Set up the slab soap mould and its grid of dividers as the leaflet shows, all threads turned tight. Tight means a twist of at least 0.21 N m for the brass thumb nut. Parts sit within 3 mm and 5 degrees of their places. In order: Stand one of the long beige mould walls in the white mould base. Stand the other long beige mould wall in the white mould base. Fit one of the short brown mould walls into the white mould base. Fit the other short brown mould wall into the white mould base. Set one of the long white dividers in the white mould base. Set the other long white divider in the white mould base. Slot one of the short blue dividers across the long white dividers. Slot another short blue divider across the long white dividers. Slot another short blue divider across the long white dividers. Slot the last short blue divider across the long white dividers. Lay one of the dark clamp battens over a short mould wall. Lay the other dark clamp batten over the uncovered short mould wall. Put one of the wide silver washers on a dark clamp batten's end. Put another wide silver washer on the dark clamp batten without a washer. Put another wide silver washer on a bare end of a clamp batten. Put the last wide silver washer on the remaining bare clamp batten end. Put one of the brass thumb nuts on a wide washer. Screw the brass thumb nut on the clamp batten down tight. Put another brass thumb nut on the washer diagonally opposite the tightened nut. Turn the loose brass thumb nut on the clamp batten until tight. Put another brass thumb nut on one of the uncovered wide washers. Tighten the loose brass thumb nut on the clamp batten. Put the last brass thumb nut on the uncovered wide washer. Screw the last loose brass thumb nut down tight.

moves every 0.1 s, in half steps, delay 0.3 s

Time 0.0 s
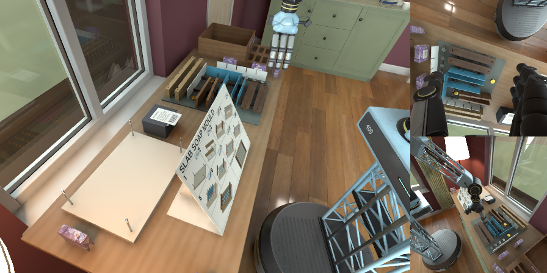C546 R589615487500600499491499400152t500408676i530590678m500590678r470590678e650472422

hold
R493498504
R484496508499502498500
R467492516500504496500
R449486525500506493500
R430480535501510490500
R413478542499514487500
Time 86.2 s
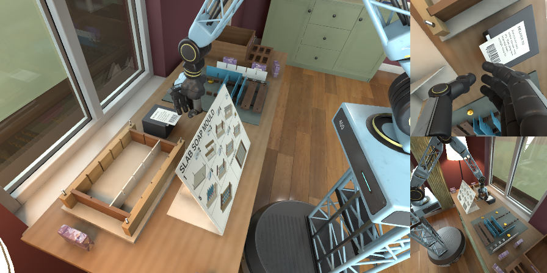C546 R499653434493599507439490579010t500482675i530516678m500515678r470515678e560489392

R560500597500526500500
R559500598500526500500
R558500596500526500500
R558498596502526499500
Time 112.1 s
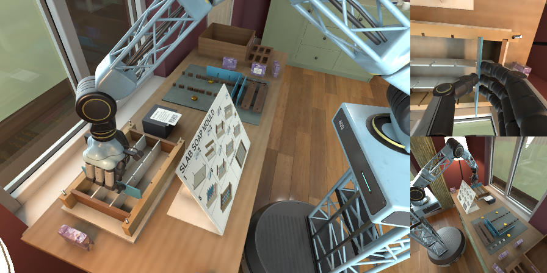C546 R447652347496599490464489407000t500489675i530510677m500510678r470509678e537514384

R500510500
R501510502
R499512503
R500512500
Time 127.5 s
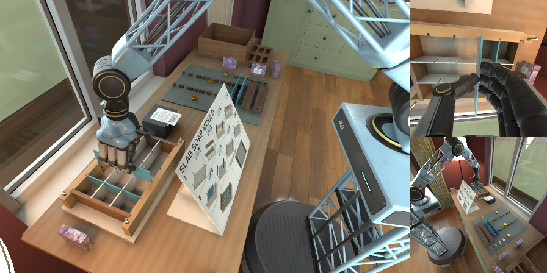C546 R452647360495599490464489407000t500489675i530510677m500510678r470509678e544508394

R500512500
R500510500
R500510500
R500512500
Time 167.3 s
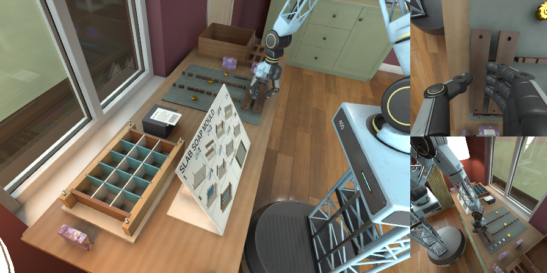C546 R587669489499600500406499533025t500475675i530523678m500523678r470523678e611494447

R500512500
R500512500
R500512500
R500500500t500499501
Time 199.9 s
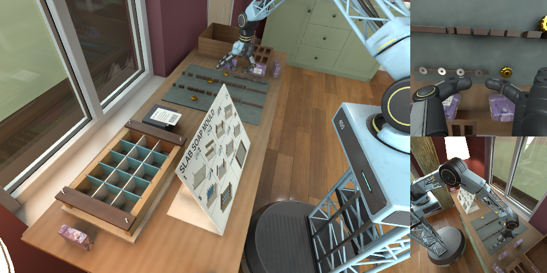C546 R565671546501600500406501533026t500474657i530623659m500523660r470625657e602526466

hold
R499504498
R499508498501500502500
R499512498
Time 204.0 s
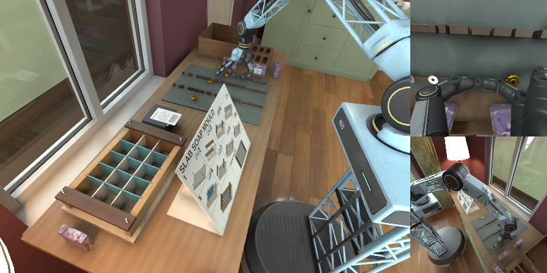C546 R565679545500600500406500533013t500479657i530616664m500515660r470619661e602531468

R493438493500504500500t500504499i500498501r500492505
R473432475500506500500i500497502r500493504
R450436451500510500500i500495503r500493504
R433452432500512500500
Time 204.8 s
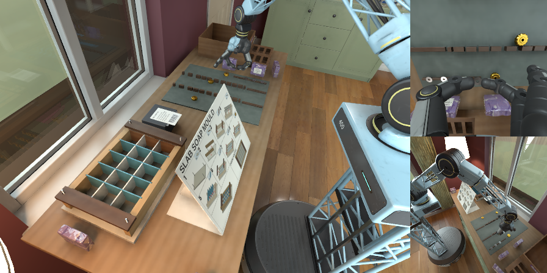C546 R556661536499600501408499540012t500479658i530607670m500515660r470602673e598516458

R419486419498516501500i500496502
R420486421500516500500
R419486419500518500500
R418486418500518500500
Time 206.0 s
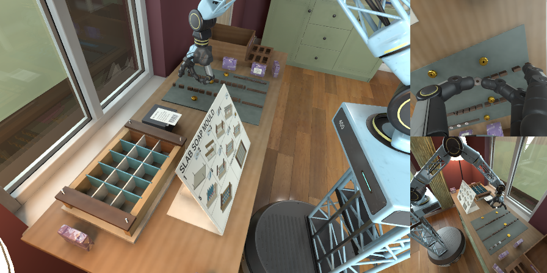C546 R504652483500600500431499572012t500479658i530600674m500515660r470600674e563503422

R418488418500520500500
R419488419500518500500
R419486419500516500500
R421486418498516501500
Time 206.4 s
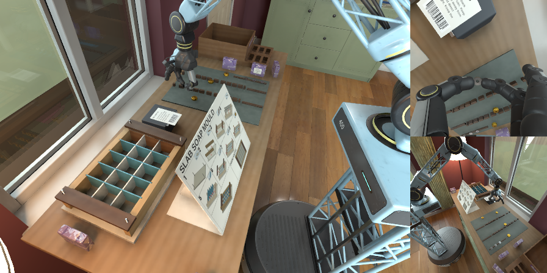C546 R487649466500600500442500581012t500479658i530600674m500515660r470600674e554503410

R419486419498518501500
R420488421500516500500
R419488419500516500500
R421486418500514500500
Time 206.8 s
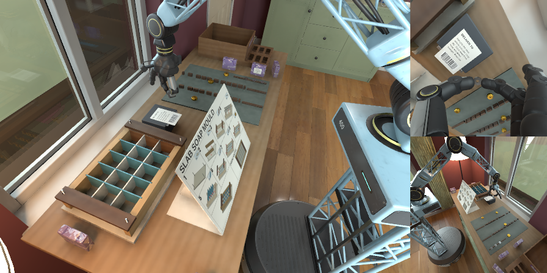C546 R471646449500600500453500588012t500479658i530600674m500515660r470600674e547506398

R422488420501514502500
R424502423501512502500
R430520429498512501500
R450534451498508501500
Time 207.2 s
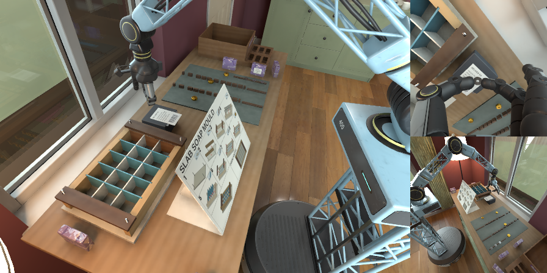C546 R454643432500600500463500593012t500479658i530600674m500515660r470600674e539511387

R473538475500506500500
R492528491
R496516498
hold
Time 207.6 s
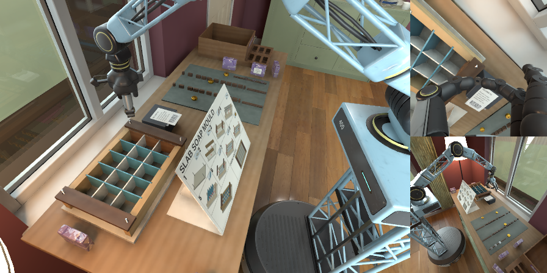C546 R442648420500600500470500595012t500479658i530600674m500515660r470600674e533520381

R501502502
hold
hold
R500502500
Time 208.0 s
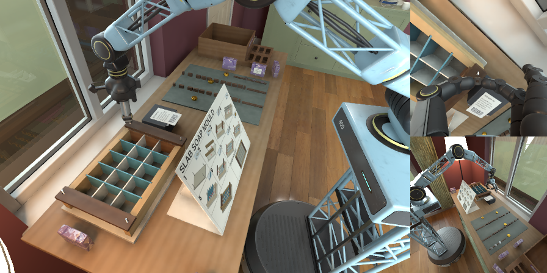C546 R441651419500600500471500596012t500479658i530600674m500515660r470600674e532521381

R500506500
R500510500
R497512499
R497512499
R499512498500502500500
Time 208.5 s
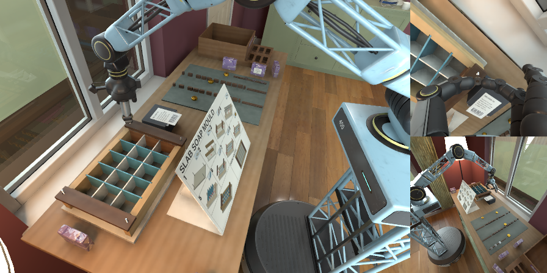C546 R441652419500600500471500596012t500479658i530600674m500515660r470600674e532522381

R500510500
R500510500
R500512500
R500512500
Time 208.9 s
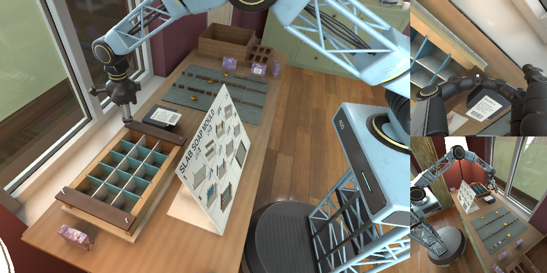C546 R440655419500600500472500596012t500479658i530600674m500515660r470600674e531524381

R500512500
R500512500
R500512500
R500510500
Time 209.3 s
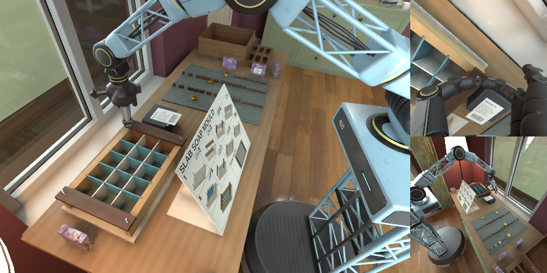C546 R440657419500600500472500596012t500479658i530600674m500515660r470600674e530525381

R500510500t500504497m500496498
R500510500
R500510500
R500500500
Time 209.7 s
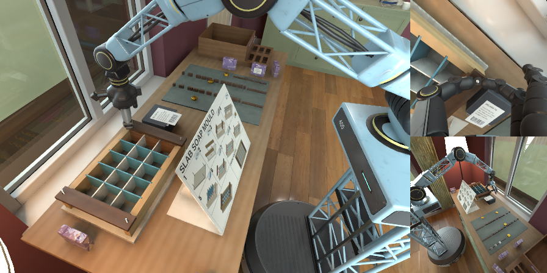C546 R440659419500600500472500596012t500479658i530600674m500515660r470600674e530527381

hold
hold
hold
hold
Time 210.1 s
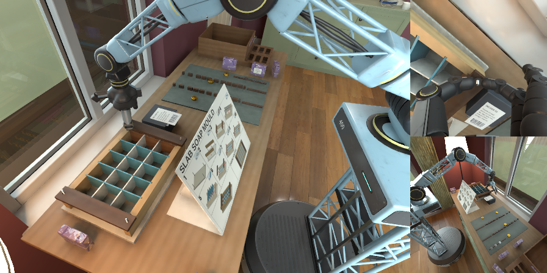C546 R440660419500600500472500596012t500480657i530600674m500516660r470600674e529527382

hold
Rt500503499m500496499
Rt500501499m500498499
Rt500499500m500501500
hold
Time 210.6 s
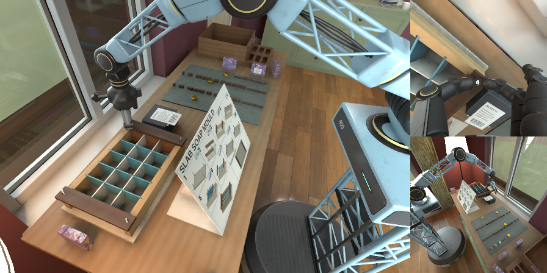C546 R440660419500600500472500596012t500480657i530600674m500516660r470600674e529527381

Rt500499500
Rt500498500m500502500
Rt500497500m500504500
Rt500495500i500506497m500509500r500506497
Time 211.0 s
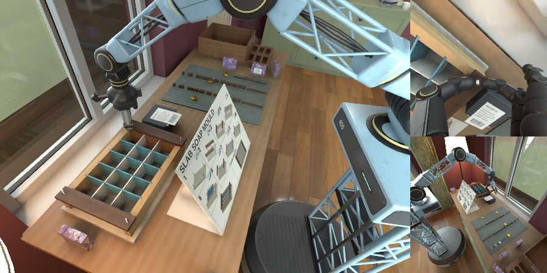C546 R440660419500600500472500596014t500479657i530600674m500516660r470600674e529527381

Ri500515491m500507500r500515491
Ri500516490m500504500r500516490
Ri500514490r500515489
Rt500500501i500510492r500511491
Ri500507494
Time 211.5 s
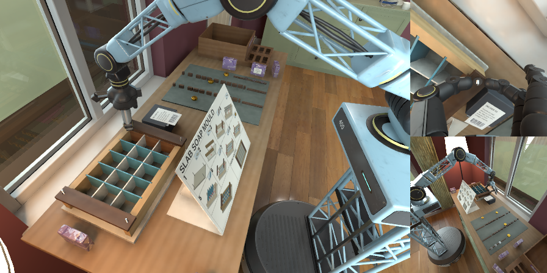C546 R440660419500600500472500596025t500475657i530610668m500523660r470610669e529527382

R500498500i500505496r500504496
Ri500503497r500502498
hold
R500498500
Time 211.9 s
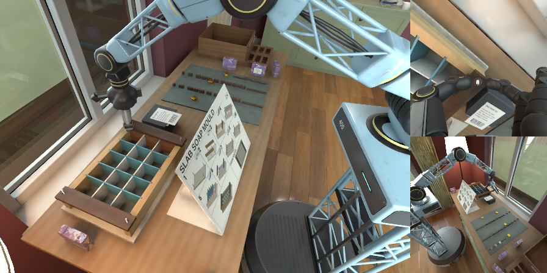C546 R440660419500600500472500596026t500474658i530622659m500524660r470623658e529527382

R500488500
R501474502r500501500
R504454502500498500500
R507438503500496500500
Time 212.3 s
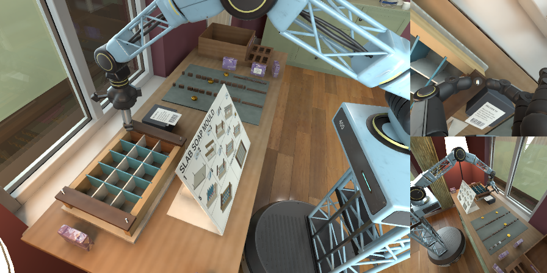C546 R440660419500600500472500596026t500474658i530624657m500524660r470624657e530526381

R526428516500494500500
R547426534500492500500
R571446551500490500500
R585476561499488498500
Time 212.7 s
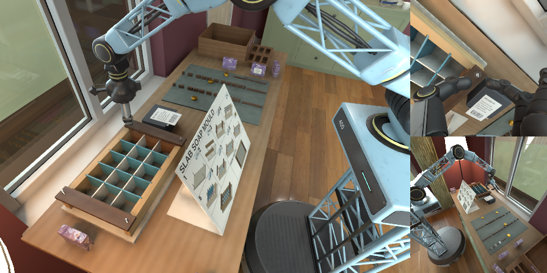C546 R441650419500600500470499595026t500474658i530624657m500524660r470625657e534518381

R592500565499488498500
R594508567499488498500
R595508566499486498500
R596510568500486500500
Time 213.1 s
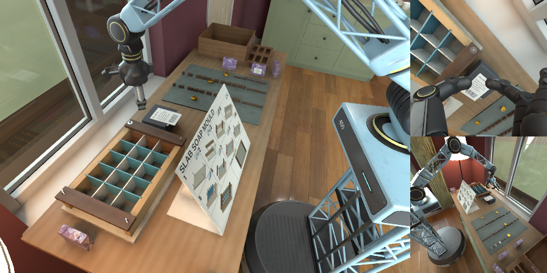C546 R456641430500600500463500593026t500474658i530624657m500524660r470625657e543505388

R595510569500486500500
R595510566500484500500
R592510565499484498500
R595510566501484497500
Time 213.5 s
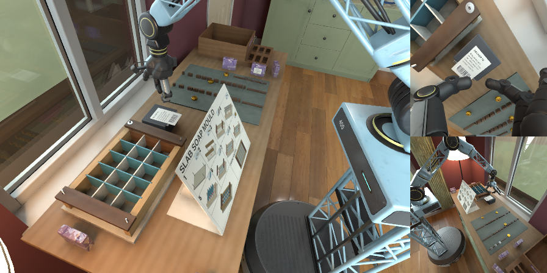C546 R476643445499600500454499589026t500474658i530624657m500524660r470625657e553498397

R595508569502484499500
R595508566500484500500
R594510567500484500500
R595510569499482498500
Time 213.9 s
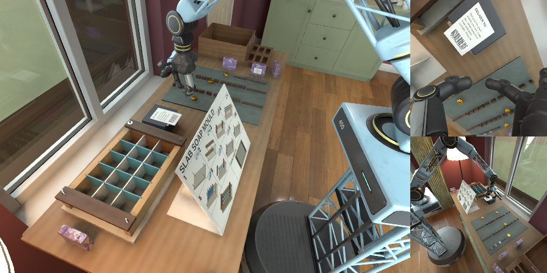C546 R496645459500600500443500582026t500474658i530624657m500524660r470625657e562494407

R594510567499482498500
R595510566500484500500
R596510568502484499500
R596510568502484499500
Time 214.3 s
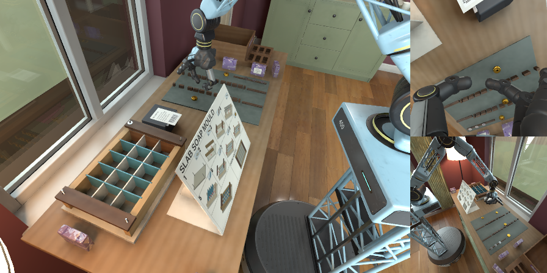C546 R513647471499600500435500576026t500474658i530624657m500524660r470625657e569492416

R594510567500482500500
R594510567500482500500
R596508568500484500500
R595510566500484500500
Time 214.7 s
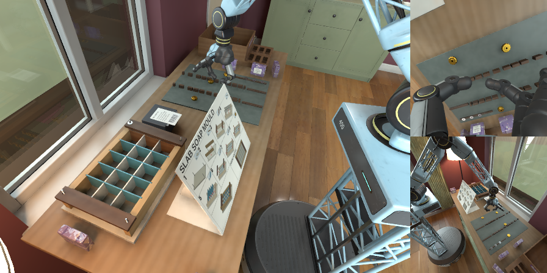C546 R535649487500600500425500566026t500474658i530624657m500524660r470625657e583492429

R595510566500484500500
R595510566502486499500
R594508567502486499500
R594508567500486500500
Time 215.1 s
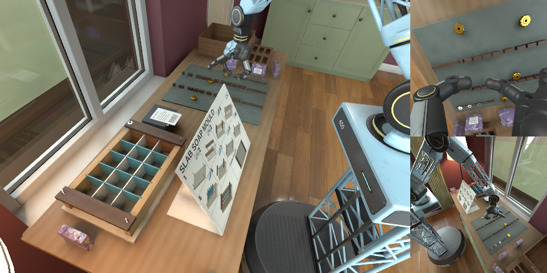C546 R555651501499600500417500556026t500474658i530624657m500524660r470625657e595493439

R595510569500486500500
R596512568500486500500
R591516564502488499500
R590522562502488499500
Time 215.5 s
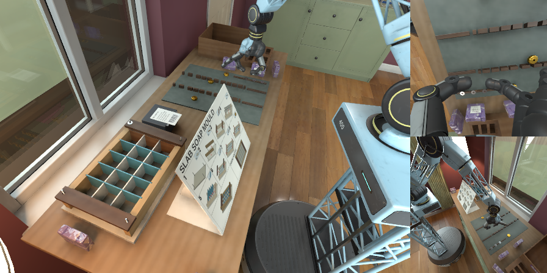C546 R574653516499600499411500546026t500474658i530624657m500524660r470625657e608496448

R579546556500488500500
R562566545500490500500
R537572526502494499500
R514558510502496499500
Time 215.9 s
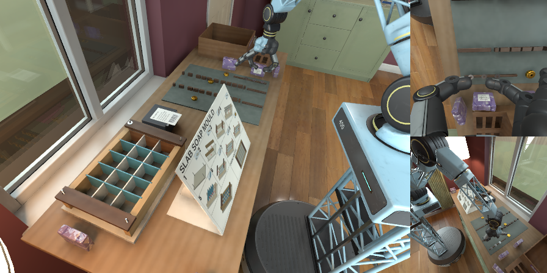C546 R593657529500600500407500538026t500474658i530624657m500524660r470625657e619503457

R503536501
R501520497
R499508498
R499502498
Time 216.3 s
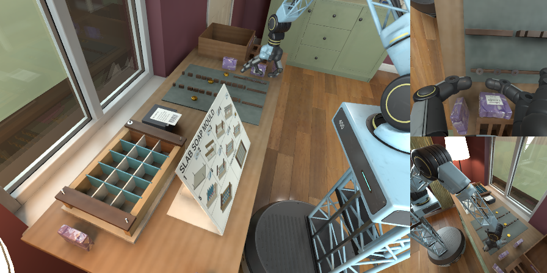C546 R600671534500600499406500533026t500474658i530624657m500524660r470625657e621512464

hold
hold
R497500499
R496504501
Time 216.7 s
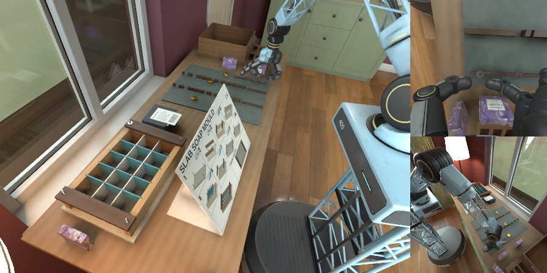C546 R600672534500600499406500533026t500474658i530624657m500524660r470625657e621513464

R494508499502502499500
R497510499
R497510499
R501512502
R500514500
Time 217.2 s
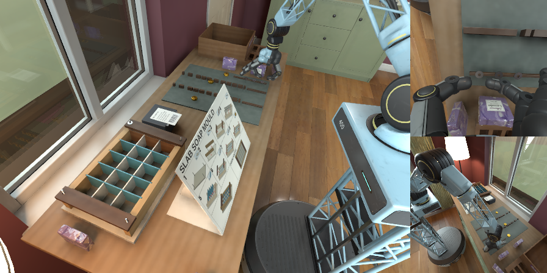C546 R599674534500600500406500534026t500474658i530624657m500524660r470625657e619514464

R500512500
R500510500
R500510500
R500512500
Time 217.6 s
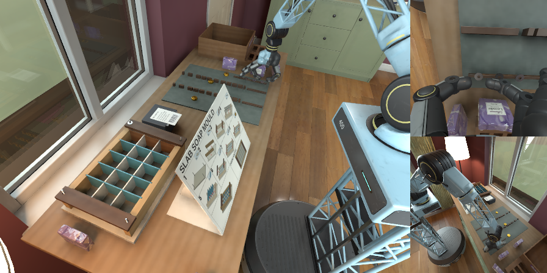C546 R599676534500600500406500534026t500474658i530624657m500524660r470625657e619516465

R500512500
R502512499
R502510499
R500498500
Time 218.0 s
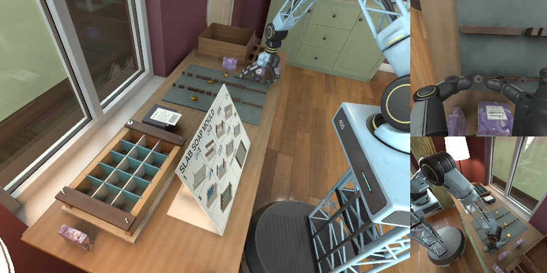C546 R599679534500600500406500534026t500474658i530624657m500524660r470625657e619518466

Rm500500501
R499500498
hold
hold
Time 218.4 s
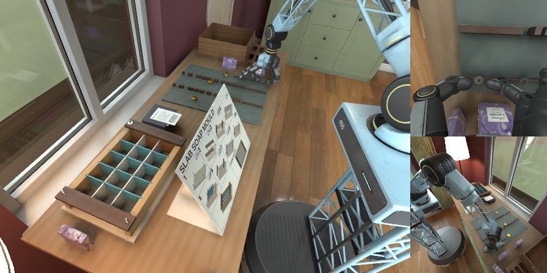C546 R599679534500600500406500534026t500475658i530624657m500524660r470625657e619518466

R500500500
Rt500503500m500497500
R500500500500502500500t500505500m500495500
R500502500m500495500
Rt500504500m500495500
Rt500503500m500495500
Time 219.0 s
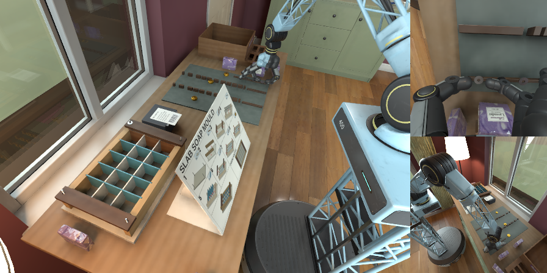C546 R599679534500600500406500534023t500476658i530624657m500522660r470625657e619518466

Rt500503500m500495500
Rt500503500m500495500
Rt500500499i500500501m500498499
Rt500501498i500495504m500496497r500496503
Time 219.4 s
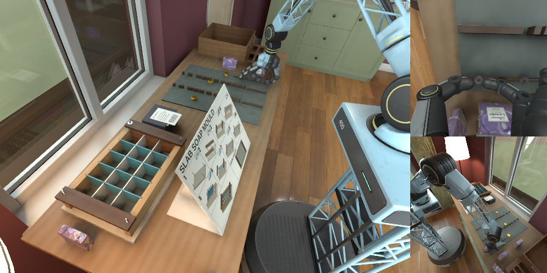C546 R599679534500600500406500535013t500480658i530624657m500516660r470625657e619518466

Ri500493506r500492506
R502498499t500503499i500492506m500495498r500493506
R502490499i500492506r500492506
R500478500i500492506r500492506
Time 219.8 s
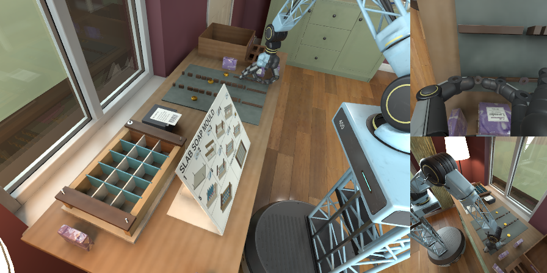C546 R599679534500600500406500535013t500480658i530622659m500516660r470622659e619518466

R499464498i500492505r500492506
R499444498501498502500i500492505r500492505
R492428491499496503500i500492505r500493504
R475416474498494501500
